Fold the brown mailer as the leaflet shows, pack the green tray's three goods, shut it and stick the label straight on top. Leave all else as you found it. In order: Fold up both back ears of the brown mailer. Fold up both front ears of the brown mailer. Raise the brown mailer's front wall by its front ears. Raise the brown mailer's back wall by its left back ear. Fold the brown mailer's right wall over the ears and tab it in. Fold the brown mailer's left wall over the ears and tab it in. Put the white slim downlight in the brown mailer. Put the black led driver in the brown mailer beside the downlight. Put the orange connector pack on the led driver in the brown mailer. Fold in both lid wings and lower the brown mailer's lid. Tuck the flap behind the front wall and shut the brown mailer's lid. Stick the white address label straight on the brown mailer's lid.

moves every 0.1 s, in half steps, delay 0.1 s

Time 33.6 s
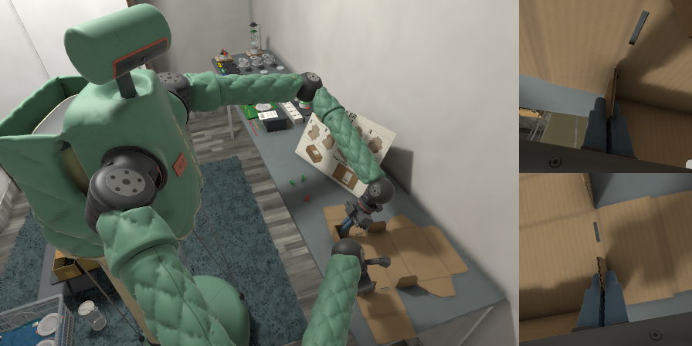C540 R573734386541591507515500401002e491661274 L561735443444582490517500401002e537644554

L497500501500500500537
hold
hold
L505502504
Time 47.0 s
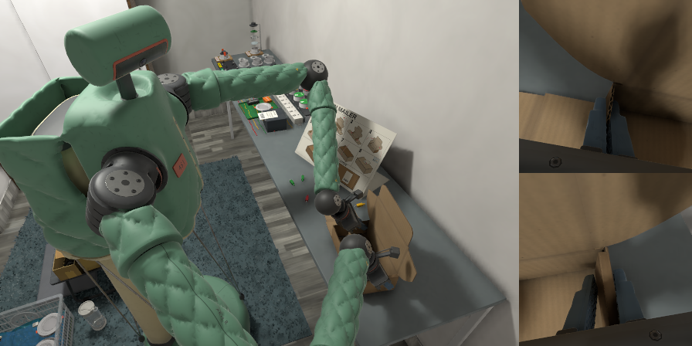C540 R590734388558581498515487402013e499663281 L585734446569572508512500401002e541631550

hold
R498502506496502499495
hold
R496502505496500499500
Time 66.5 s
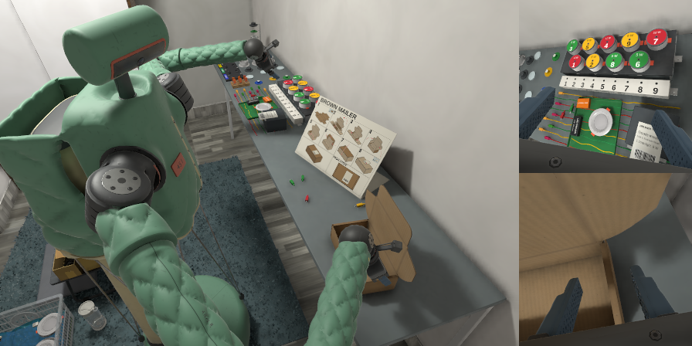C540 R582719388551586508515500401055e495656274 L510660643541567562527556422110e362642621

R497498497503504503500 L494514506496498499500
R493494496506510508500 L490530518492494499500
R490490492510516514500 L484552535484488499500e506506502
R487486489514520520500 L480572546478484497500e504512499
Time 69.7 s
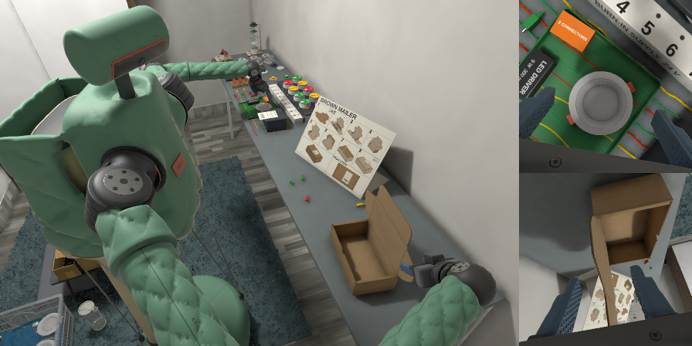C540 R595693379489571570401501484055e493656273 L494722683524594524570500429110e366654620

R503502499501504503500
R498502499
hold
hold
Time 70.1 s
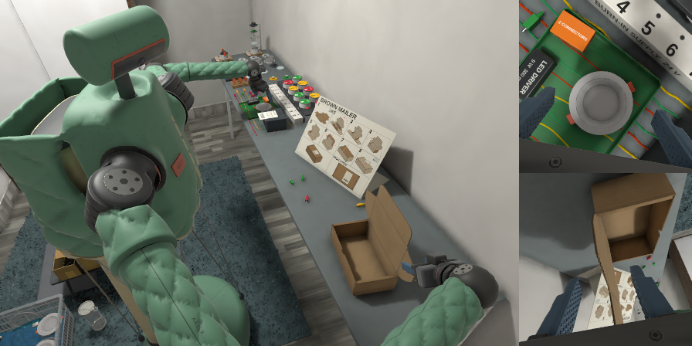C540 R596693379490569571401500486055e493657274 L494722683524594524570500429110e366654620

hold
hold
R499500497
R497500495
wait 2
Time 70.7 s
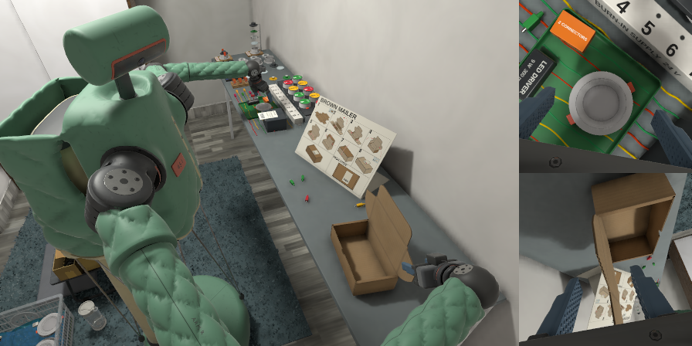C540 R596693379490570571401500486055e493657274 L494722683524594524570500429110e366654620

R498502499
hold
L498508499
L498520499
L497536501
L497554501e519504506
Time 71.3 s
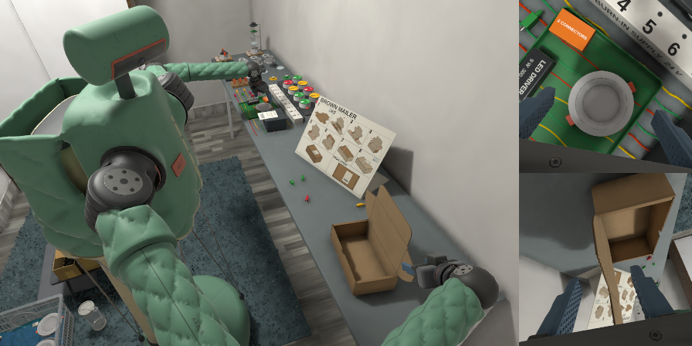C540 R596693379490570571401500486055e493657274 L494724683524594524570500429110e366653621

L498558499e518510504
L500550500e519504506
L497534501e518496508
L498520499e511500504
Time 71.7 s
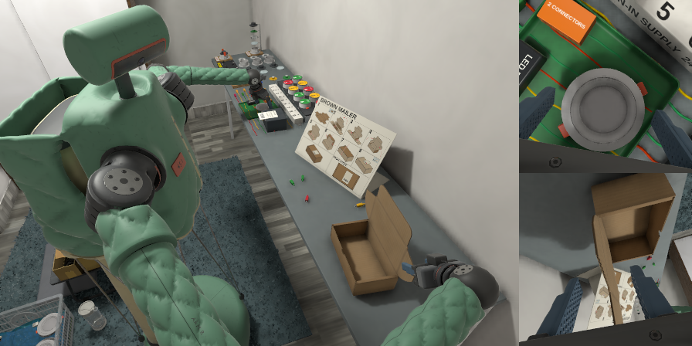C540 R596693379490570571401500486055e493657274 L494736683524594524570500429110e368655621

L499510497
hold
hold
L498500499
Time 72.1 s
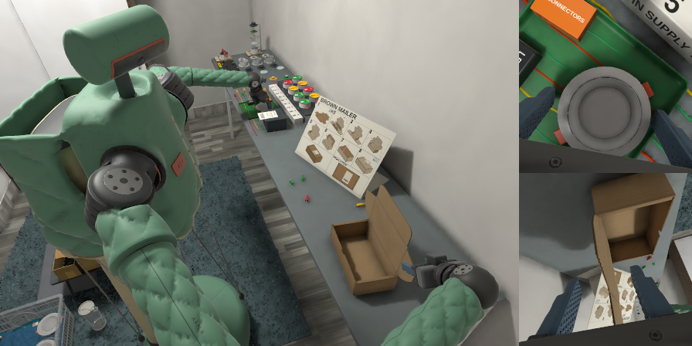C540 R596693379490570571401500486055e493657274 L494739683524594524570500429110e369656621

hold
L498500499500500500481
hold
hold
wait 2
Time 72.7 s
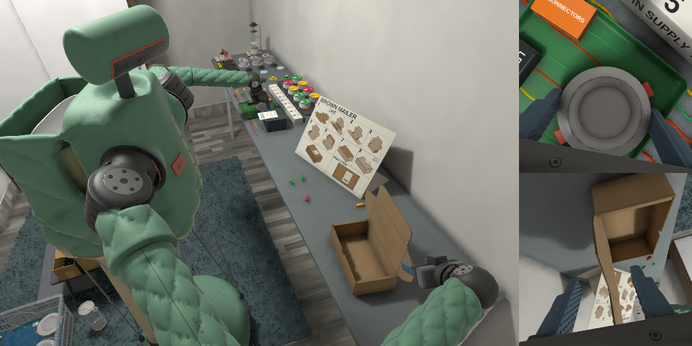C540 R596693379490570571401500486055e493657274 L494739683524594524570500429094e369656621

hold
L498500499500500500495
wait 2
L498488499
L498472499
L499448497e496490501
L499428496500502500500e496492501
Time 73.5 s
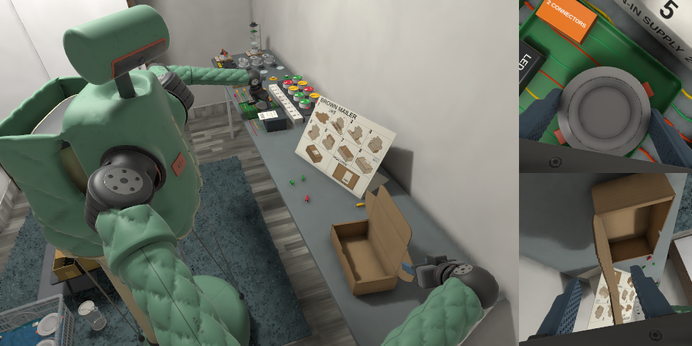C540 R596693379490570571401500486055e493657274 L494735684524594524570500429094e368655621

L501410490500504500500e493484502
L504410476500504500500e493482502
L513432437500506500500e494488500
L522464398500508500500e496490501
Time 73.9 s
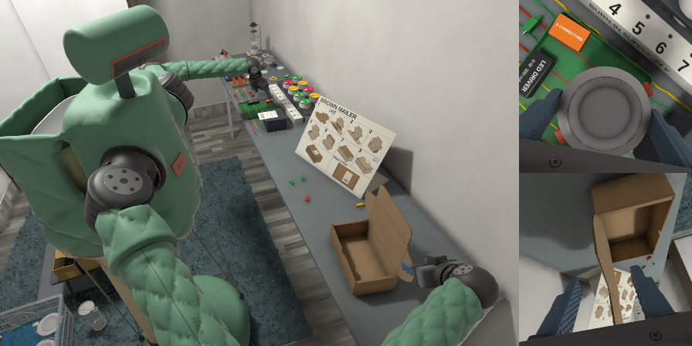C540 R596693379490570571401500486055e493657274 L495716680525594524568500427094e365653620

L527486376500510500500e499494502
L529498369500510500500e505496504
L529502369498508499500e515496507
L529502369498508499500e521492511
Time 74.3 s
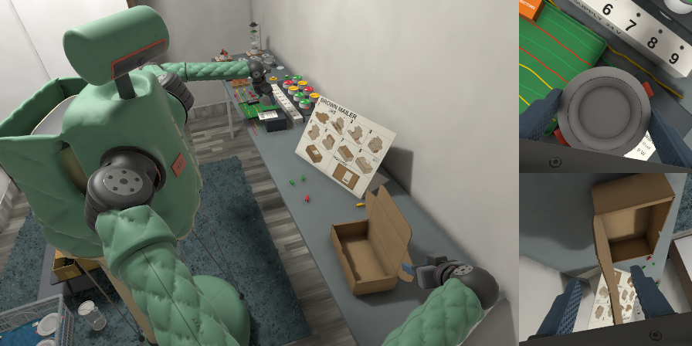C540 R596693379490570571401500486055e493657274 L502713653526594523563501422094e362652619

L528504366498510499500e529492514
L528502368498510499500e539490517
L529502370500510500500e547486522
L529502369500510500500e559484526
